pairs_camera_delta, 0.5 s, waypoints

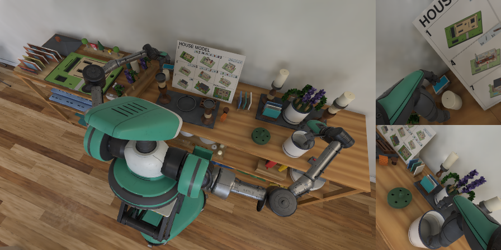R 560 49 929, 2 48 88, 3 -88 48, 75, tips 15 2 124, 24 92 126, 6 92 125, -10 40 66, -22 39 60. L -154 -392 1271, 3 49 87, -38 81 -44, 74, tips 15 -2 124, 24 -92 126, 6 -91 125, -10 -40 66, -21 -39 60. Base. Camera 1815, -2 -49 -87

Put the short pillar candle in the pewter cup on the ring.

R: position x=+20 y=+8 z=-3 rotation rx=-0.2 ry=+0.4 rz=-0.1 grip=+1 thumb thumb_x=+0 thumb_y=+0 thumb_z=+0 middle middle_x=+0 middle_y=+1 middle_z=+0 little little_x=+0 little_y=+0 little_z=+0 | L: position x=+0 y=+0 z=+0 grip=+1 thumb thumb_x=+0 thumb_y=+0 thumb_z=+0 index index_x=+0 index_y=+0 index_z=+0 middle middle_x=+0 middle_y=-1 middle_z=+0 ring ring_x=+0 ring_y=+0 ring_z=+0 little little_x=+1 little_y=+0 little_z=+0 | base forward=+0 left=+0 turn_left=+0.0
